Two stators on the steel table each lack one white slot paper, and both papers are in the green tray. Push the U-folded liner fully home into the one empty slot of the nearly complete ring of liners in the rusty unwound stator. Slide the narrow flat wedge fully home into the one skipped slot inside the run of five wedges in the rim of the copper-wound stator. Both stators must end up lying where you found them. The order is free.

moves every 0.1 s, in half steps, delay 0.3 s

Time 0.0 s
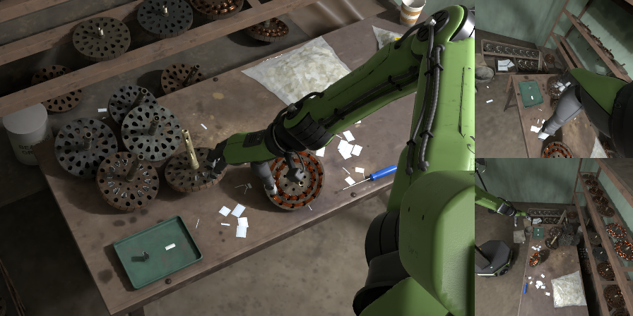C554 R511780441500600500404500528096t515488623i521606624m504606625r487607622e578674426

hold
Rm500498500
Ri498500500m500481499r500489501
Ri496500500m500456485r500458494
Ri495500500m502446462r502437467
Rm502461457r503451448
Ri498500500m502484470r502480459
Rr501497481
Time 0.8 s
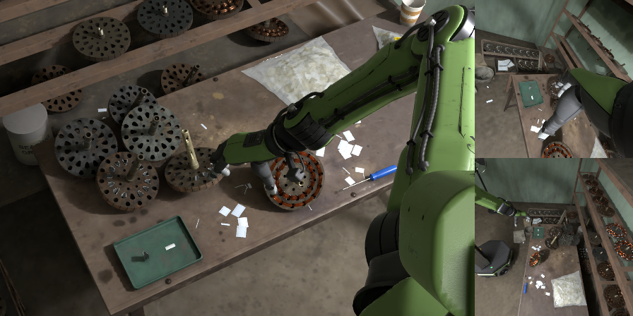C554 R511780441500600500404500528085t515488623i518605624m504571616r487575619e578674426

Rm500499494r500499493
Rt500501500i500499500m500500496r500500495
R490494499503496500500t500509501i500491501m500500497r500501496
R476484499509492503500t500514501i500488501
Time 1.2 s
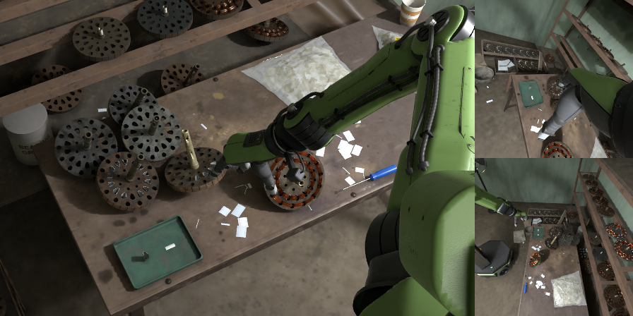C554 R511780441500600500404500528072t515488623i515605624m506544578r490540571e578674426

R456470500516484504500t500515501i500485501
R441456501520478505500t500513500i500486500
R431446500524474506500t500513500i500487500
R432442499527472506500t500513500i500488500
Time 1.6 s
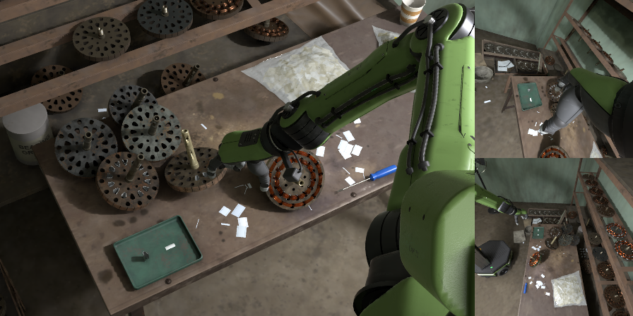C554 R507778441499600504403498524055t515499624i515594625m506544574r490540566e578674426

R435440499528472505500t500512500i500488500
R438438499528474505500t500510500i500488500
R440436496528476508500t500509500i500489500
R443436493528476508500t500509500i500496500
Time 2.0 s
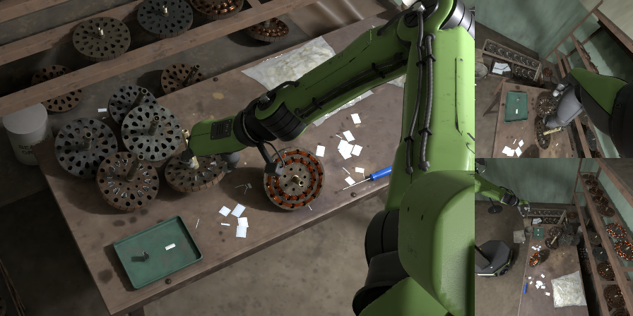C554 R493766441493597521400492504030t515515624i515577625m506544574r490540566e573669428

R448434494530476506500t500503500i500496500
R449432493531476505500t500504500
R450430491531478505500t500503499i500495499
R453430491531478505500t501509498i501490498m500500497r500500498
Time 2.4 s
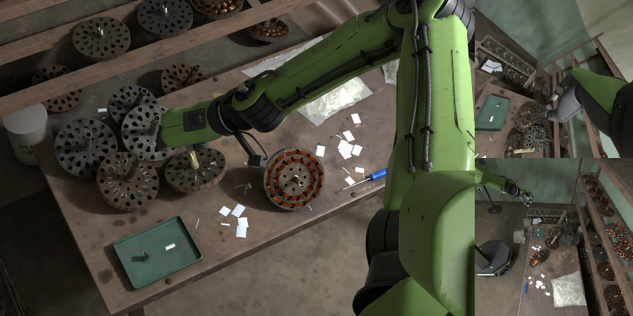C554 R480753441483591539402488484013t515527625i516566625m506544574r490540566e568664429

R457430490531478505500t500501500i500501500m500499500r500499500
R460428490531480505500i499504501m500500501r500500501
R464428488531482505500r500500501
R469430487531482505500
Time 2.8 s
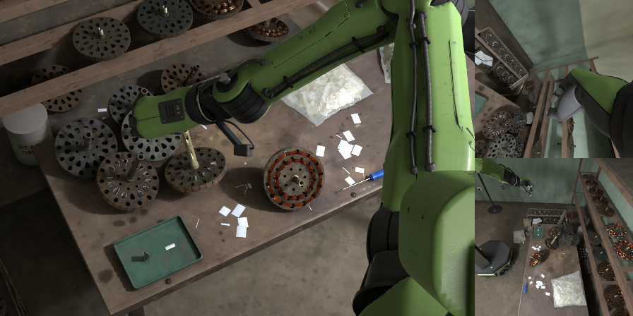C554 R470738440472579554406491466004t516532623i516559624m506544573r490540565e564658429

R474442489527486504500
R483456492520490502500
R490474493511494503500
R497490497504496501500
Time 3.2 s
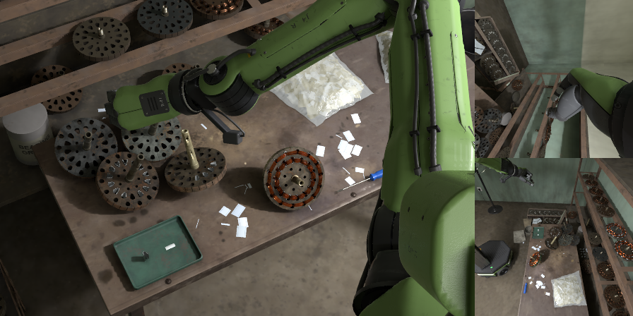C554 R462722438462564566412497452009t515530624i515564626m506544574r490540566e562651428

hold
R500500503500500500500
hold
R499502499
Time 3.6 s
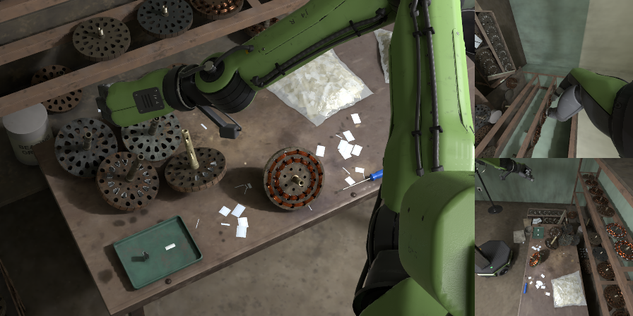C554 R460718437458559569414500449009t515530624i515564626m506544575r490540566e562649428

R500510497
R501520499e500518500
R500528500e500528500
R500538500e499536499
